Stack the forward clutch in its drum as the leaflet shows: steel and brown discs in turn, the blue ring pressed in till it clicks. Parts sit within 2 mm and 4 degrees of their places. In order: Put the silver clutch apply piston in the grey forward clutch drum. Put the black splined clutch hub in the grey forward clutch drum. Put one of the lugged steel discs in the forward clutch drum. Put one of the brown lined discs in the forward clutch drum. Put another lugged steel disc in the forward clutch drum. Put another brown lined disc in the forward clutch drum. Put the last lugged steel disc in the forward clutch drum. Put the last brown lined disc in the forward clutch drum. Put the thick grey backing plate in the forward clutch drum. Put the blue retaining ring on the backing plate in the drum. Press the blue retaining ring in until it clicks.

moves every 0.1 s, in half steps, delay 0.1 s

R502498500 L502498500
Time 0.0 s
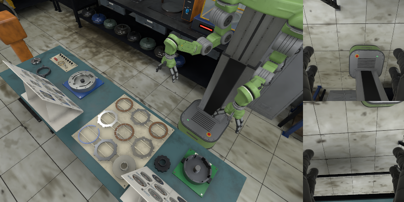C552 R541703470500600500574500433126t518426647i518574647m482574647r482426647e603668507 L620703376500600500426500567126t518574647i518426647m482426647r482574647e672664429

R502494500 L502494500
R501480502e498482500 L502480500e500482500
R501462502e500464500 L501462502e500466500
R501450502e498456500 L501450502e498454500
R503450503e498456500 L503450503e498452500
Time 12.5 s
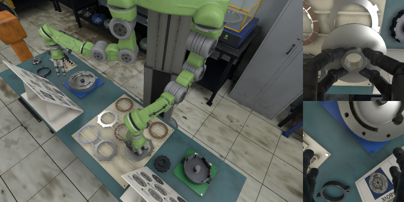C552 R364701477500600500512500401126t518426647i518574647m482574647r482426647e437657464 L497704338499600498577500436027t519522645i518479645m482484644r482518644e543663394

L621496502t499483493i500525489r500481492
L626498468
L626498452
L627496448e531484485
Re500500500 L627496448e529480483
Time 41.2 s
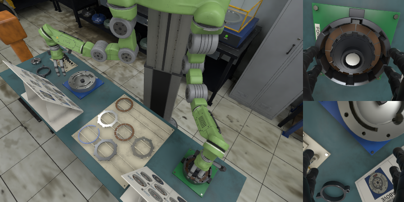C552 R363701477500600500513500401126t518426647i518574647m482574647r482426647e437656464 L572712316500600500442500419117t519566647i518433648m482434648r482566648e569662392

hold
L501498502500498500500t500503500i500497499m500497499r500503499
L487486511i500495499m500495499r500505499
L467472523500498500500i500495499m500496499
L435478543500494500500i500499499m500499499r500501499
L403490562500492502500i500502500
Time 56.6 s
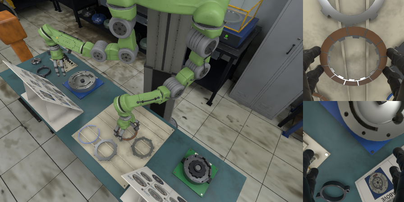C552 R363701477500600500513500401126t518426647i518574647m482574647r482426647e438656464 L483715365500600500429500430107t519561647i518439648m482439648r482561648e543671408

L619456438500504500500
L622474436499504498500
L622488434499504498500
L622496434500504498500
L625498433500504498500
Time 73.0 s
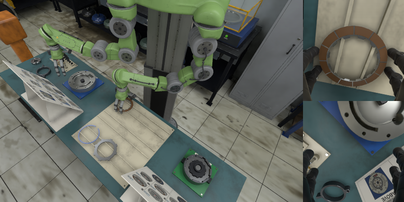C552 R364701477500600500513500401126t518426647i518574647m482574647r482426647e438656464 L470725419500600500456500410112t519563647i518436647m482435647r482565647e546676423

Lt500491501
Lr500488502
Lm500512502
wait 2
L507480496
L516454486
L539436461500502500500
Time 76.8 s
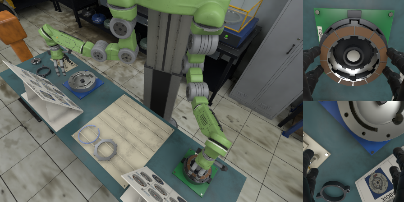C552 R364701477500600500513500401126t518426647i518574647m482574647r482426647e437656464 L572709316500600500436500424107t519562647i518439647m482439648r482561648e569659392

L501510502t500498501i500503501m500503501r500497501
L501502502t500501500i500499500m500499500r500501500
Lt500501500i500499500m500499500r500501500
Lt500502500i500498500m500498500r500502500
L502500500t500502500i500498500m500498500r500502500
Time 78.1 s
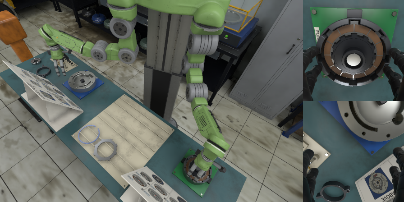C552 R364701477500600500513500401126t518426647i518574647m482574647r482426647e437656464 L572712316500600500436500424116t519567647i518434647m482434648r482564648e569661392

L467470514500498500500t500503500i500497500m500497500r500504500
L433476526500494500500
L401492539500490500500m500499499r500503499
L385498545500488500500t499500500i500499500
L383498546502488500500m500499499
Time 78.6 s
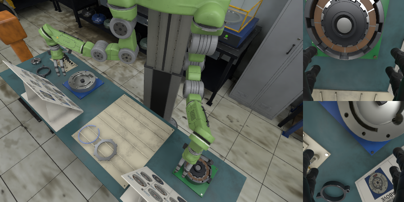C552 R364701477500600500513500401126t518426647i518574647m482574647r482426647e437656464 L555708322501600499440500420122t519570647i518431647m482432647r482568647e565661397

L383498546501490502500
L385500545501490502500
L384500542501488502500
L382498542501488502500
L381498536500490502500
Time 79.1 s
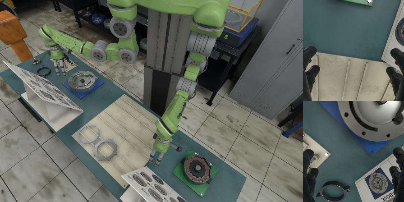C552 R363701477500600500513500401126t518426647i518574647m482574647r482426647e437656464 L523708335501600500449500414123t518570647i518430647m482431646r482569647e557663402

L379498529500490502500
L376500516501488502500
L375502505501488502500
L376506501499490504500
L376510499499490504500
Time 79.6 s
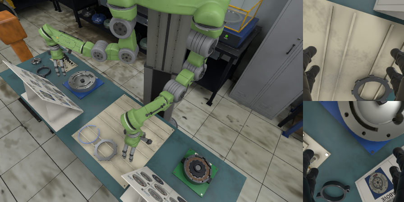C552 R363701477500600500513500401126t518426647i518574647m482574647r482426647e438656464 L489709340502600500458501409123t518570647i518430647m482431646r482569647e542663395

L378512500499488504500
L386512500499490504500
L409510501499492504500
L438506501
L471502499497498503500
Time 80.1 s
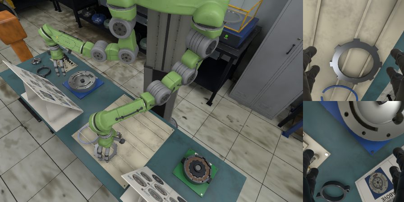C552 R363701477500600500513500401126t518426647i518574647m482574647r482426647e438656464 L460712340502600501466501406123t518570647i518430647m482431646r482569647e521657387

hold
hold
hold
hold
hold
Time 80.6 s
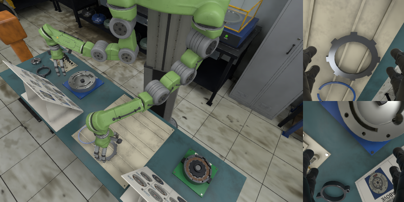C552 R364701477500600500512500401126t518426647i518574647m482574647r482426647e438656464 L458713340500600500466500406123t518570647i518430647m482431646r482569647e519656387

L486520507
L474540512
L477544510
L486538507
L495532505
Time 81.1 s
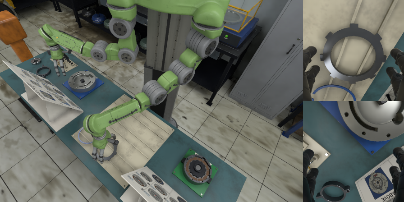C552 R363701477500600500513500401126t518426647i518574647m482574647r482426647e438656464 L453721341501600500466500406123t518570647i518430647m482431646r482569647e516657387

L501526502
L504514501
hold
hold
Lt500497500i500502500m500503500r500497500
Lt500495500i500508500m500506500r500495500
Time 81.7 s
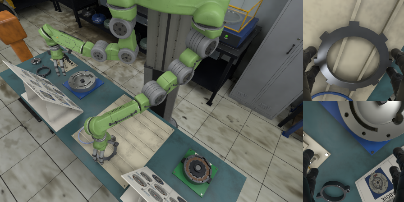C552 R363701477500600500513500401126t518426647i518574647m482574647r482426647e438656464 L452725342500600500466500406123t518569647i518431647m482431646r482569647e515658387

Li500509500
Lt500496500i500505500m500506500r500495500
L502502500i500505500m500505500r500495500
Lt500498500i500500501m500501500r500499500
Lt500501500i500503501m500503501r500498501
Lt500498501i500509502m500509502r500492502
Lt500493501i500515502m500516502r500486502
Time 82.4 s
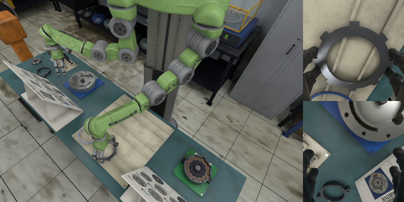C552 R364701477500600500513500401126t518426647i518574647m482574647r482426647e438656464 L452725341500600500466500406113t518564647i518435646m482436646r482564646e515657386

L503502503t500490502i500518502m500518502r500483502
Lr500483502
Li500516502
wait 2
L510474501
L525448500500502500500
L560430499500504502500
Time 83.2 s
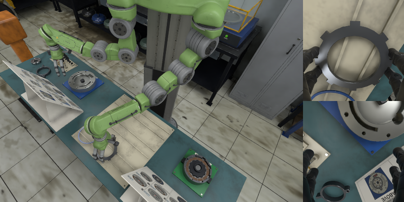C552 R363701477500600500513500401126t518426647i518574647m482574647r482426647e438656464 L454722342500600500466500406110t518564647i518438647m482438646r482563647e516658387

L599428499500508500500
L624438499500510500500
L630452499500510498500
L635472498502510499500
L635486496502510499500
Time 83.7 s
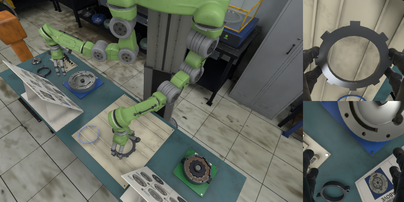C552 R364701477500600500512500401126t518426647i518574647m482574647r482426647e438656464 L482707341499600499458499409110t518564647i518438647m482438646r482563647e534663393

L637494490501512496500
L636496484501512496500
Re500502500 L636496475500510498500e556484523
L635498467500510498500
L632498460500510498500
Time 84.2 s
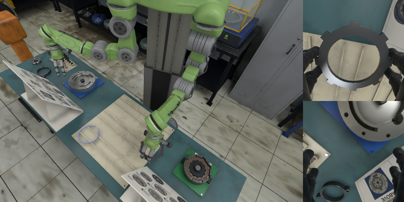C552 R363701477500600500512500401126t518426647i518574647m482574647r482426647e437656464 L518706336499600500449499414110t518564647i518438647m482438646r482563647e554664401

L633498456500510498500
L632496451499512498500
L630496451499512498500
L630496453499510498500
L627496456499510498500
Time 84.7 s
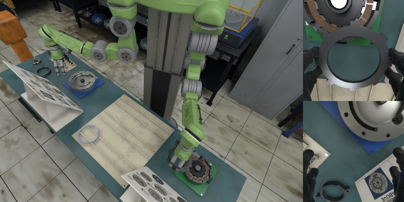C552 R363701477500600500513500401126t518426647i518574647m482574647r482426647e437656464 L553707323499600500441500420110t518564647i518438647m482438646r482563647e563661399

L602496464499508498500
L573494473499506498500
L540494488
hold
hold
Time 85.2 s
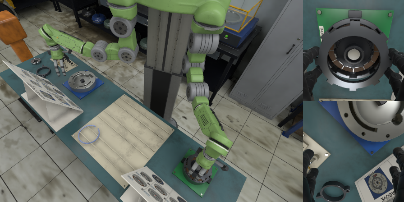C552 R364701477500600500513500401126t518426647i518574647m482574647r482426647e437656464 L573707316500600500436500423110t518564647i518438647m482438646r482563647e569658392

hold
hold
L502498500
L502506500
L502518500
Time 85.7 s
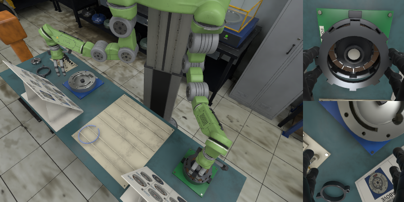C552 R364701477500600500513500401126t518426647i518574647m482574647r482426647e437656464 L572707316500600500436500423110t518564647i518438647m482438646r482563647e569658392

L502524500
L502522500
L502516500t500496501i500508502m500508502r500492502
Lt500499500i500500501m500500501r500500501
Lt500501500i500499500m500499500r500501500
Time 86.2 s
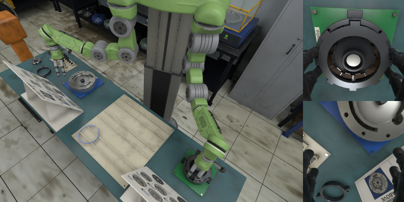C552 R364701477500600500513500401126t518426647i518574647m482574647r482426647e437656464 L572712316500600500436500423110t518564647i518437647m482438646r482563647e569661392

Lt500502500i500499500m500499500r500501500
Lt500503500i500498500m500498500r500502500
Lt500504500i500495500m500494500r500504500
Lm500495500
hold
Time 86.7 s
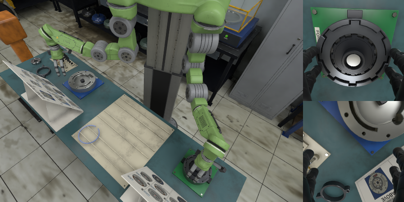C552 R364701477500600500513500401126t518426647i518574647m482574647r482426647e437656464 L572712316500600500436500423119t518568647i518433647m482433647r482567647e569661392

hold
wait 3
L488484507i500499500r500501500
L469470515
L435476527
L404490537
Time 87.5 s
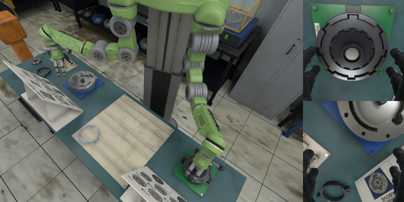C552 R364701477500600500513500401126t518426647i518574647m482574647r482426647e437656464 L569709317500600500436500423122t518569647i518431647m482431647r482569647e568660393

L385498545
L383500546
L383500544
L386500543
L386500543
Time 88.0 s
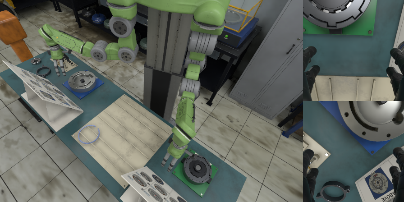C552 R363701477500600500513500401126t518426647i518574647m482574647r482426647e437656464 L539708328501600499436500423123t518569647i518430647m482431647r482569647e561662401

L384498542
L382496534
L381500523
L379500506
L378502491
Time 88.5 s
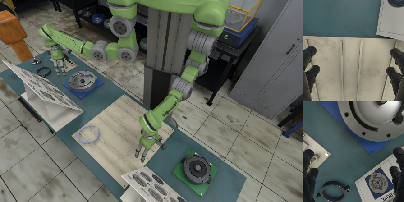C552 R363701477500600500513500401126t518426647i518574647m482574647r482426647e437656464 L507708338501600500436501423123t518569647i518430647m482431647r482569647e550663399

L379506481
L379510479
L381512480
L389514484
L412510488
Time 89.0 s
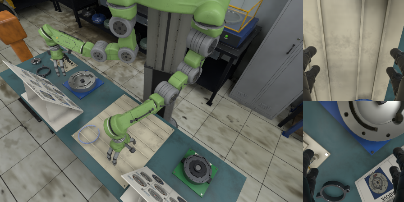C552 R363701477500600500513500401126t518426647i518574647m482574647r482426647e438656464 L474711334502600501436502423123t518569647i518430647m482431647r482569647e528657387

L442506491
L472502495
hold
hold
hold
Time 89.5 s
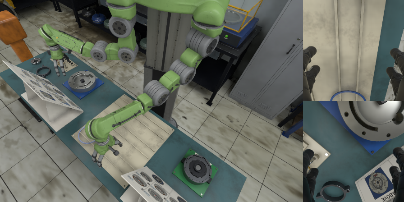C552 R363701477500600500512500401126t518426647i518574647m482574647r482426647e438656464 L460713332501600500436501423123t518569647i518430647m482431647r482569647e518652382

hold
B497494500
B493483500
B488472499
B484463499
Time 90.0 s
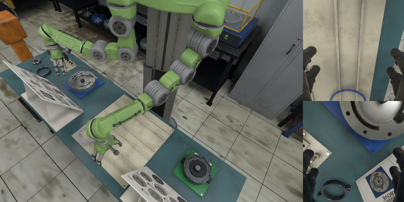C552 R362700479499600500513500401126t518426647i518574647m482574647r482426647e435656467 L458713333500600500436500423123t518569647i518430647m482431647r482569647e516652385

B480456499
B479452499
B479453498
B481456498
B484464499
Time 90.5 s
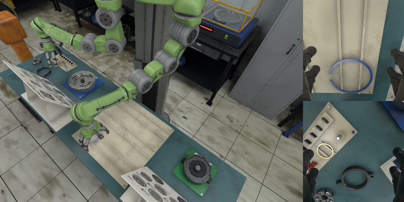C552 R342702499500600500512500401126t518426647i518574647m482574647r482426647e417656485 L437713353501600500436500423123t518569647i518430647m482431647r482569647e497652402

B489473500
B493484500
hold
hold
hold
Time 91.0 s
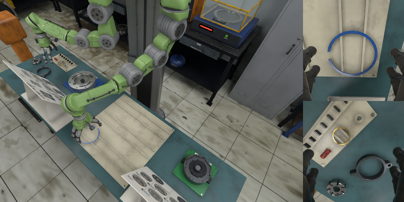C552 R332701508500600500512500401126t518426647i518574647m482574647r482426647e407656494 L428713362501600500436500423123t518569647i518430647m482431647r482569647e487652411

hold
hold
hold
hold
hold
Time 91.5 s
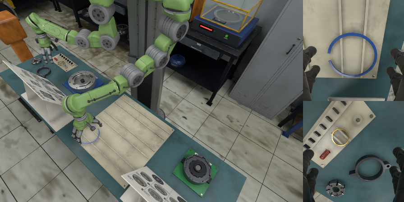C552 R333701507500600500512500401126t518426647i518574647m482574647r482426647e407656494 L428713362501600500436500423123t518569647i518430647m482431647r482569647e487652411

hold
hold
L495520511
L487542519
L489546518
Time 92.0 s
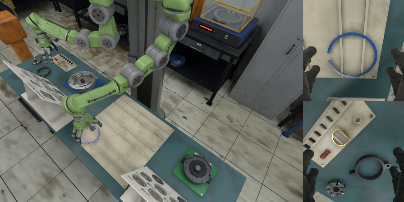C552 R333701507500600500512500401126t518426647i518574647m482574647r482426647e407656494 L428715362500600500436500423123t518569647i518430647m482431647r482569647e487653412

L495536511500500502500
L500530506
L503526503
L504514501
hold
